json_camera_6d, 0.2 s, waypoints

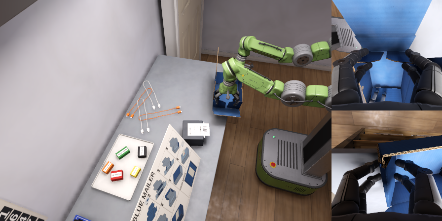R 431 -210 1377, -16 69 71, -25 66 -71, 31, tips 18 -21 145, 18 26 145, -18 24 146, -18 -19 145. L 347 -54 1204, 13 60 79, -96 -11 24, 79, tips 18 48 147, 18 -47 147, -18 -43 146, -18 45 147. Base. Camera 1036, -9 -61 -79
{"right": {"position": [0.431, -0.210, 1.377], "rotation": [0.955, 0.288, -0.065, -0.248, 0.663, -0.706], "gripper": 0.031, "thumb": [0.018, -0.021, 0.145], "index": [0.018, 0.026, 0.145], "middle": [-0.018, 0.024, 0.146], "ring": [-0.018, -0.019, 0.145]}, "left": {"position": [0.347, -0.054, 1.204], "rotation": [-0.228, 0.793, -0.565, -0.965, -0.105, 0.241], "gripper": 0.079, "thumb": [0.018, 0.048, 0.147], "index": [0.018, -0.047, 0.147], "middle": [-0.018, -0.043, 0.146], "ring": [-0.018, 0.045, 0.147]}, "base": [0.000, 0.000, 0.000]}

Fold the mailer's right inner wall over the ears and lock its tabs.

{"right": {"position": [0.430, -0.209, 1.377], "rotation": [0.955, 0.289, -0.068, -0.251, 0.662, -0.707], "gripper": 0.016, "thumb": [0.018, -0.016, 0.143], "index": [0.018, 0.025, 0.144], "middle": [-0.018, 0.019, 0.144], "ring": [-0.018, -0.017, 0.145]}, "left": {"position": [0.355, -0.045, 1.211], "rotation": [-0.231, 0.786, -0.573, -0.960, -0.088, 0.267], "gripper": 0.080, "thumb": [0.018, 0.048, 0.147], "index": [0.018, -0.048, 0.147], "middle": [-0.018, -0.051, 0.147], "ring": [-0.018, 0.035, 0.147]}, "base": [0.000, 0.000, 0.000]}
